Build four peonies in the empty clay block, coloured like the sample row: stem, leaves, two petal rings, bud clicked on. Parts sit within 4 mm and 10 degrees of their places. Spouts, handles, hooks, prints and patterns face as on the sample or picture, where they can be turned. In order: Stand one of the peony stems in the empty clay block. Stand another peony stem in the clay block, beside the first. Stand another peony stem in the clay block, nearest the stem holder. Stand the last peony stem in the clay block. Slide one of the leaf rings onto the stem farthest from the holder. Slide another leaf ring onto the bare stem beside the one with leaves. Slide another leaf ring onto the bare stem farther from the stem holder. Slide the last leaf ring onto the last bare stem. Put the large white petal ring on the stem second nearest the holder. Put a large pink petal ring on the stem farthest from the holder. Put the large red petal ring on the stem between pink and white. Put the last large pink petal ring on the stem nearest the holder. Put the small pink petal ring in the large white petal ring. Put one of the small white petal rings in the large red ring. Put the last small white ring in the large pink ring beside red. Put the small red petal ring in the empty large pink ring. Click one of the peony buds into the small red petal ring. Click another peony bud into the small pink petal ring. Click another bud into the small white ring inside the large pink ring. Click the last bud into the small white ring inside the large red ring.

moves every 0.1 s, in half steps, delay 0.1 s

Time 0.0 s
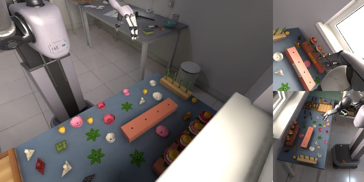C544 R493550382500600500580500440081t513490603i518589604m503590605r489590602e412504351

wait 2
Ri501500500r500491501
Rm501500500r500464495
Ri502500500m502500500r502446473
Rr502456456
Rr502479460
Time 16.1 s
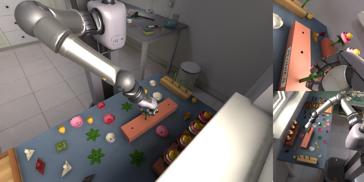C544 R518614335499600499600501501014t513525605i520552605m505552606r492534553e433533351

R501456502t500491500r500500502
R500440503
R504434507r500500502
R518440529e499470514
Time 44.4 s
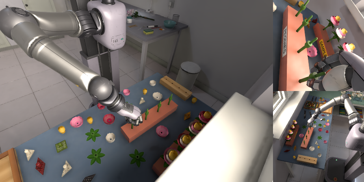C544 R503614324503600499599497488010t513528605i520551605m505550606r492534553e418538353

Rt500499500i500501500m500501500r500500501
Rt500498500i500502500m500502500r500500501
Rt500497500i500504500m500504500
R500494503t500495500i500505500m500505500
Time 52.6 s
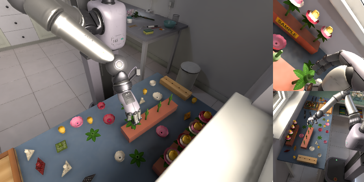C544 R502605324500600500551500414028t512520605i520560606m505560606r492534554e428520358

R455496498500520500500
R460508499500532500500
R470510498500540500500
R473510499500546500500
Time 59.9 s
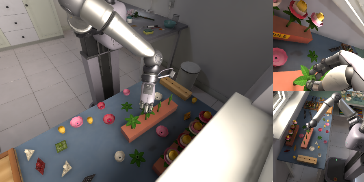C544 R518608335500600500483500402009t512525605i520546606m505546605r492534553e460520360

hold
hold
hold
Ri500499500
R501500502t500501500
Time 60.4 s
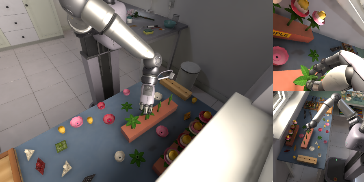C544 R518609335500600500483500402009t512525605i520546606m505546605r492534553e461521359

Rt500499500i500501500m500501500
Rt500497500i500502500m500502500
R500498503t500496500i500504500m500504500
R500494503t500495500i500505500m500505500
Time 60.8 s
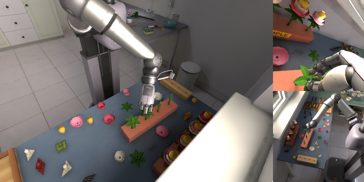C544 R518610335500600500483500402011t512524605i520547606m505547605r492534553e461521359

R500476503t500493500i500512500m500511501r500500501e487494500
R499458498t500497500r500500502e478488502
R496448485m500507500
R492452471
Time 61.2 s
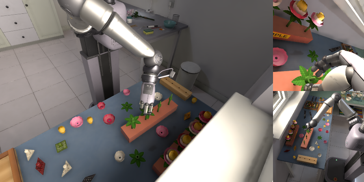C544 R518606335500600500483500402027t512518605i520557606m505557605r492534554e459520360

R489468455500490500500
R486486439500480500500
R482502421500468500500
R478514407500460500500
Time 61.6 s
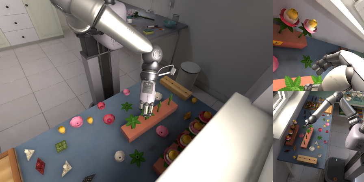C544 R516601326500600501490501401029t512518605i520560606m505560605r492534555e452519358

R476526401497454500500e449540469
R476538401497454500500
R478552410497460500500
R481564423500470500500
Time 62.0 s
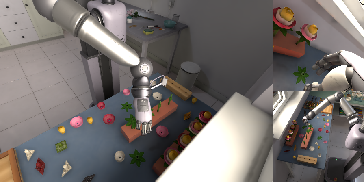C544 R512604311500600500513500401029t512518605i520560606m505560605r492534555e445524354

R486584442500482500500
R491598458
R495594475e525556483
R498574488e518546488
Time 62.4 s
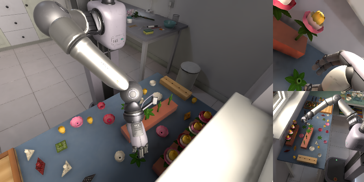C544 R509620298500600501526501404029t512518605i520560606m505560605r492534555e447536349

R499544498
hold
hold
hold
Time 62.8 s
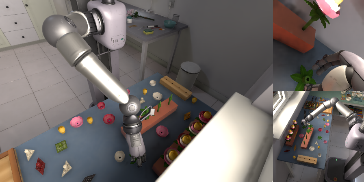C544 R509628297500600501526501404029t512518605i520560606m505560605r492534555e449540349

R500516503t500506499i500494499m500496500
R500530503t500507499i500493499
R500530503t500506500m500496501
Rt500504500i500495500m500495500
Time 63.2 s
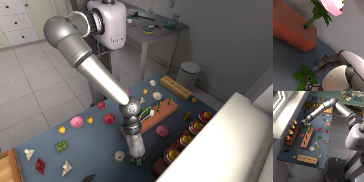C544 R509632297500600501526500403020t512523604i520555605m505556605r492534555e450542348

R501504502t500503500i500496500m500495500
Rt500504500i500496500m500495500
Rt500504500i499495500m500495500
R501496502t500504500m500495500
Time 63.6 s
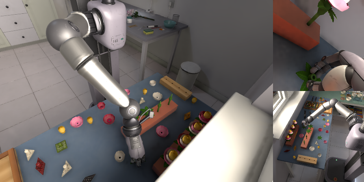C544 R509633298500600500526500404013t512526604i520550605m505552605r492534555e450542348

R500482503t500505500i500495500
R500460503t501503499i500499499m500498499
R504426507r500500499
R507398518r500500498
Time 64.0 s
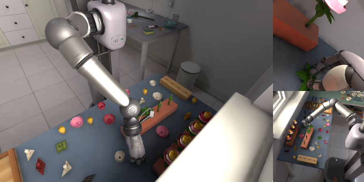C544 R509630297500600501526500403008t512527605i520547606m505549606r492534555e449541348

R516384536m500499499e468438518
R523384551500496500500t500503499
R524408555500484500500
R522434549498470501500
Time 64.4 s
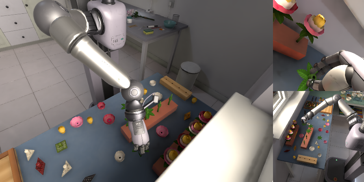C544 R512610303500600500527500404009t513528604i520549605m505549605r492534553e444528352

R520456546500460500500
R522466546500454500500
R526470554500450500500
R531472563500450500500
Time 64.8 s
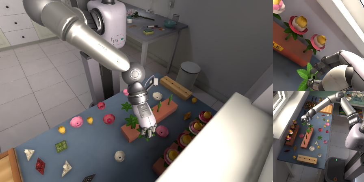C544 R516602311500600500549500413009t513528604i520549605m505549605r492534553e439525354

R534472570500450500500e483496504
R536474576500450500500
R536478576500450500500t499503499r500501499
R534480573500452500500
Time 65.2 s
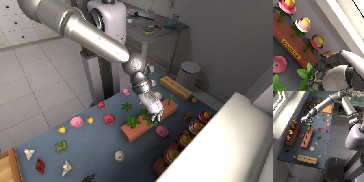C544 R521598323500600500573500432009t513528604i520549605m505549605r492534553e437524355

R532484564500452500500
R528488557500452500500
R523492551500450500500
R521496548502454499500
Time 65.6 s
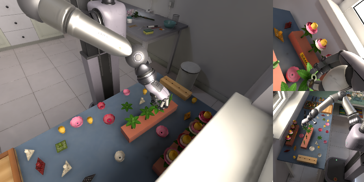C544 R527595334500600500589500455009t512528604i520549605m505550605r492535552e437524354

R526504557502464499500
R532514564500478500500e526502497
R527530558
R519538539500496500500
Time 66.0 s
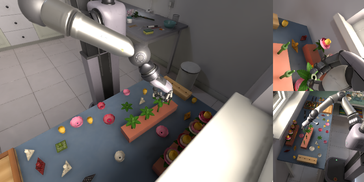C544 R531597343500600500597500474009t512528604i520549605m505550605r492535552e440525354

R508532519
hold
hold
hold
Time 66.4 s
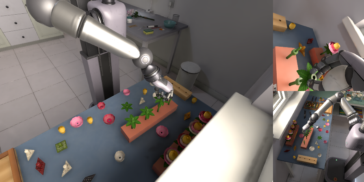C544 R533602347500600500597500475009t512528604i520549605m505550605r492535552e442526353

hold
R501502504500488500500
R501506504500478500500
R501512504500478500500
R500514503
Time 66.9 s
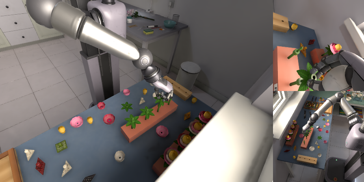C544 R533602347500600500598500480009t512528604i520549605m505550605r492535552e442527353

R500518503
R500522503
R501524502
R501524502
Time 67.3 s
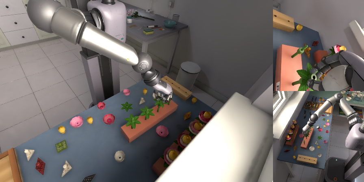C544 R533605347500600500599500486009t512528604i520549605m505550605r492535552e442529352

R501518502
R500514503
hold
hold
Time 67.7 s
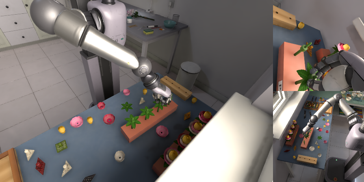C544 R533609347500600500599500486009t512528604i520549605m505550605r492535552e444530351

hold
hold
R501500502t500501500m500499500
Rt500501500i500499500m500499500
Rt500498500i500502500m500502500
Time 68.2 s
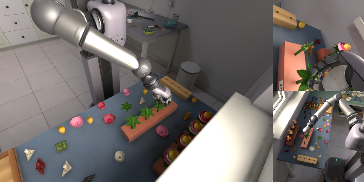C544 R533610347500600500599500486009t512528604i520549605m505550605r492535552e444530351

Rt500497500i500503500m500503500
Rt500496500i500505500m500505500
R501494502t500493500i500509500m500509500r500500501
R500478503r500499502
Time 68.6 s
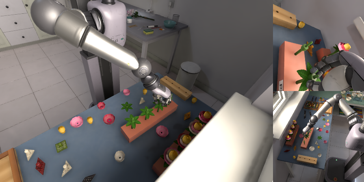C544 R533610347500600500599500486016t512524604i520552605m505553605r492535552e444530351

R500460503
R491452508r500499502
R478454511e463490505
R461470516500494500500r500500501e447500502
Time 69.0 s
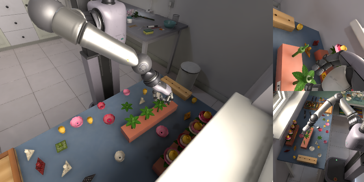C544 R532604347500600500599500486027t512520604i520559605m505560605r492534555e440528352

R447488520500486500500e438514499
R439506524498474501500e432528496
R436514526500464500500
R426522529500458500500
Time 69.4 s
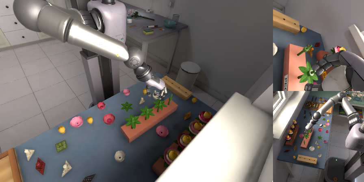C544 R524602350500600500600500493028t512519604i520559605m505560605r492534555e432530352

R417530531500454500500
R416536533500454500500
R423540532500454500500
R432544527500460500500
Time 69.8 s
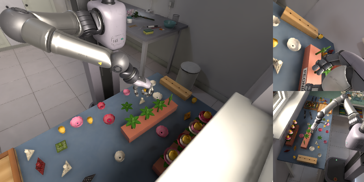C544 R509607355501600500598499522028t512519604i520559605m505560605r492534555e415542353

R441552522500468503500
R448568519500480503500
R456584518
R472580513
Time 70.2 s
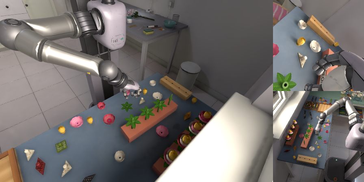C544 R498617359500600500592500539028t512519604i520559605m505560605r492534555e409548354

R485566507
R495540504
hold
hold
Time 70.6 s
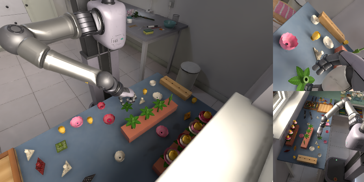C544 R495628360500600500592500539028t512519604i520559605m505560605r492534555e410550354

hold
hold
R503516500t501505500i500496500m500495500
R503532500
